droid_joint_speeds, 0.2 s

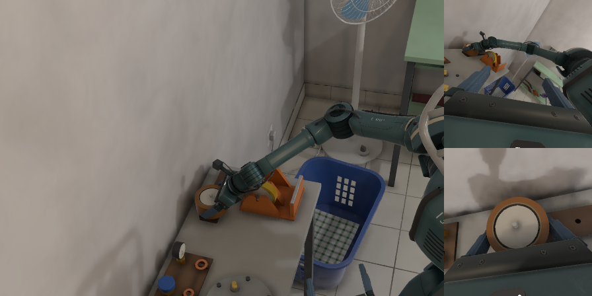R joints 68 41 -89 66 -139 43 64, 677 -343 42, 66 -16 -74, -25 -97 -2, 102. L joints 7 43 -3 129 -61 62 -32, 343 106 293, 7 -100 -7, -94 -9 32, 110. Torso joints 409. Base. Camera 460 837 1408, 10 -72 -69, -99 -5 -9

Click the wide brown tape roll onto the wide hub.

[-0.10, -0.11, 0.00, -0.22, -0.03, -0.14, -0.01, 0.22, 0.04, -0.01, -0.04, -0.03, -0.02, 0.00, 0.01, 0.00, -0.001, 0.000, 0.000, 0.00]
